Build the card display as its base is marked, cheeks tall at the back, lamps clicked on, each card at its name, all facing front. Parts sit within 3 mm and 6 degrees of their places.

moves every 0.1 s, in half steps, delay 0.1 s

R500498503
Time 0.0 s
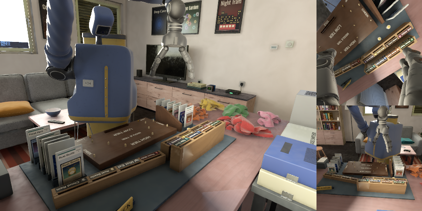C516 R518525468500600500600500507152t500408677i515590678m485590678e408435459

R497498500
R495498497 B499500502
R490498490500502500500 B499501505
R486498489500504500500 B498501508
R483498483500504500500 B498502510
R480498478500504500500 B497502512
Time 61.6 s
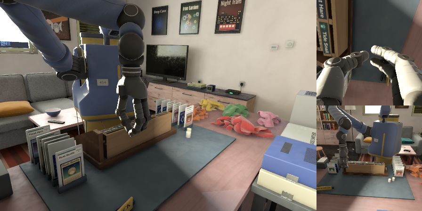C516 R481565392501600500581500442001t500489673i515512675m485513675e377455422

R493520367496492501500
R493520367496494501500
R493524367497494500500e559540483
R493534374498494501500
R495554401496494501500
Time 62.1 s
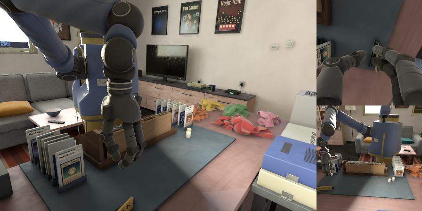C516 R478572356501600501585500447013t500481677i515517678m485517678e390464419

R497572433496496501500
R498566466
R501548489
R501522502
hold
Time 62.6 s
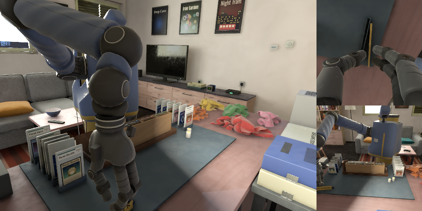C516 R478586343500600500586500449013t500481677i515517678m485517678e394474415

R501498504
hold
hold
R501498502
R501506502
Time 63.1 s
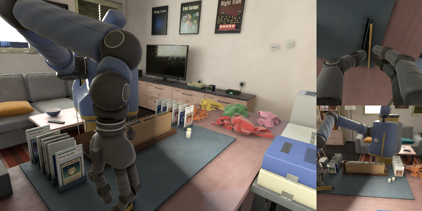C516 R478587344500600500586500449013t500481677i515517678m485517678e394474415

R503520503500498500500
R503532503
R503536503
R503532503t500505500i500496500m500496500
R503526503
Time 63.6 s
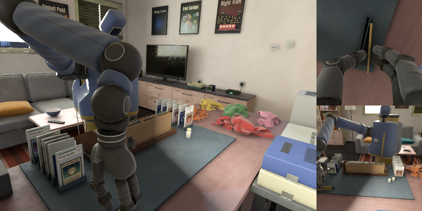C516 R478595344500600500586500449012t500482677i515517678m485517678e394479413

R503516503t500505500i500495500
Rt500505500i500495500m500496500
R500498503t500505500i500495500m500496500
R500496503t500501500i500501500
Rt500503499i500497499m500499500
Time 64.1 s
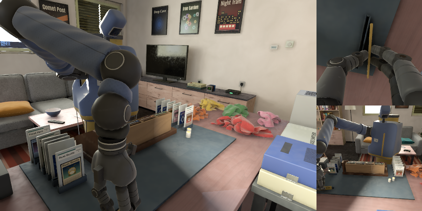C516 R478597344500600500586500449002t500488677i515512679m485512678e394480412

Rt500510495i500492496m500494497
Rt500516492i500487495m500490495
R500484503t500518491i500486494m500488494
R501462504m500488495
R501428507500496500500t500516492
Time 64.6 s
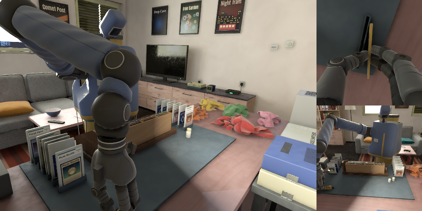C516 R478594344500600500586500449000t500489676i515511678m485511677e393479412

R499398514500492500500
R495382532500482500500e492430532
R490382557500466500500e477418539
R484402582500450500500e459418538
R479434604500436500500e442430534
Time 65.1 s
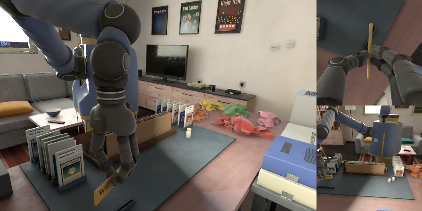C516 R476568355501600499596499471000t500489676i515511678m485511677e386459421

R475464618500426500500e436440529
R476482625503420500500e429470514
R477486627503420500500e432482509
R476490625503420500500e440478515
R477488627503420500500e449468523
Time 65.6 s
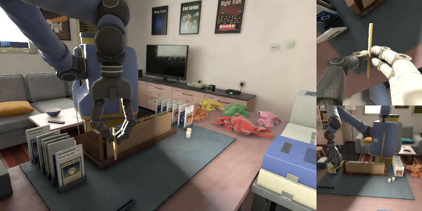C516 R470562386502600499592499539000t500489676i515511678m485511677e368448427

R478488629503420500500e455466527
R475488628503420500500e459468528
R475490628503420500500e464468529
R477488627504420499500e469470528
R478488626506422501500e473470527
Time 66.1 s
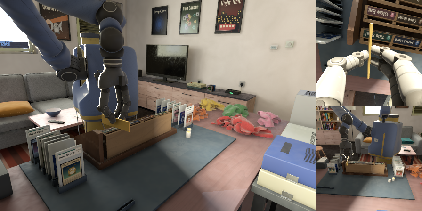C516 R463559418502600500544499590000t500489676i515511678m485511677e357438436

R477488627504420502500e477472529
R477488627503420500500e481472531
R477488627503420500500e484472531
R477488627504420502500e488474530
R478498629504420502500e497478525
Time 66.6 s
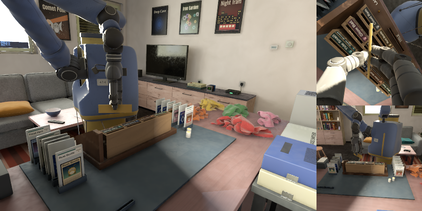C516 R456556450500600502474498597000t500489676i515511678m485511677e352429445

R478512626504422502500e505482519
R481542610504430502500e523496500
R487578588503444500500e547518475
R492602560503462500500e562536455
R496604534503480500500e565546447
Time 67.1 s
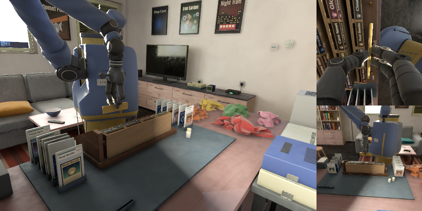C516 R452571475498600501427497569000t500489676i515511678m485511677e362428445

R498586517503492500500e552546453
R499560508e532536464
R499534506
hold
hold
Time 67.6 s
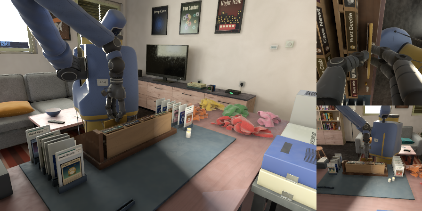C516 R451585477497600503425496566000t500489676i515511678m485511677e372435438

R501498502
hold
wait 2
R503502503
R504506502500500503500
R506510501
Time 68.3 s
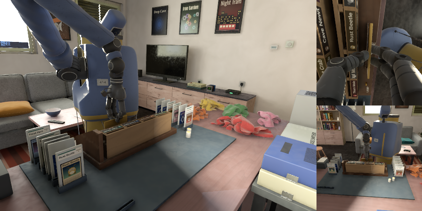C516 R452586477497600503425496566000t500489676i515511678m485511677e373436437

R504510499500502503500
R501510502
R500510503
R500510503
R501510502
